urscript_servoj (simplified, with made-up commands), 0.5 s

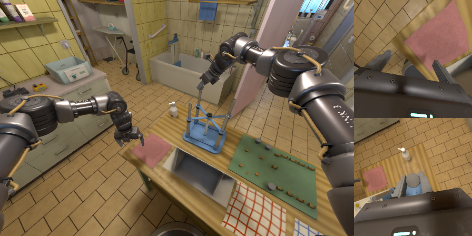R joints 100 14 -109 42 -53 25 87, 789 -172 328, 38 35 -86, 68 -73 0, 32. L joints 84 26 -105 82 -71 -3 146, 563 228 107, 0 0 -100, 0 -100 0, 110. Torso joints 714. Base. Camera 132 -4 729, 71 -3 -71, -5 -100 0
right: servoj([1.7506, 0.2360, -1.9109, 0.7269, -0.9276, 0.4293, 1.5187])
right: rq_move(180)
left: servoj([1.4625, 0.4484, -1.8391, 1.4243, -1.2456, -0.0504, 2.5519])
left: rq_move(0)
set_torso([0.714])
set_base([0.000, 0.000, 0.0000])

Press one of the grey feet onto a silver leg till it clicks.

right: servoj([1.7185, 0.2309, -1.9092, 0.7132, -0.9063, 0.4174, 1.5107])
right: rq_move(184)
left: servoj([1.4627, 0.4483, -1.8389, 1.4253, -1.2459, -0.0509, 2.5529])
set_base([0.000, 0.000, -0.0001])
